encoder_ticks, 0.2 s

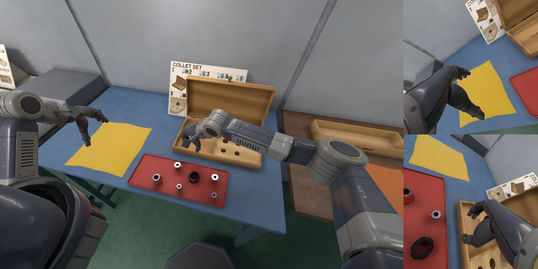R joints 1 74 -88 74 62 -52 21, 493 160 107, 0 0 -100, 56 83 0, 48, tips 15 15 124, 24 78 125, 6 78 126, -10 40 66, -21 39 60. L joints 93 56 -51 102 59 -92 -5, 393 498 216, 0 0 -100, -99 -15 0, 96, tips 15 12 123, 21 -106 124, 4 -106 125, -13 -107 122, -28 -104 102. Torso joints 646. Base. Head 14 49. Camera 109 21 645, 64 16 -75, 24 -97 0
2062,2894,1044,2885,2754,1456,2287,48,15,15,124,24,78,125,6,78,126,-10,40,66,-21,39,60,3101,2681,1470,3210,2725,1000,1986,96,15,12,123,21,-106,124,4,-106,125,-13,-107,122,-28,-104,102,646,0,0,2048,2209,2603

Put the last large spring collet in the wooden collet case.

2017,2892,1040,2912,2750,1451,2290,48,14,15,124,24,78,125,6,78,126,-10,40,66,-21,39,59,3101,2681,1471,3210,2725,1000,1986,96,15,12,123,21,-106,124,4,-106,125,-13,-107,122,-28,-104,102,646,0,0,2048,2208,2602
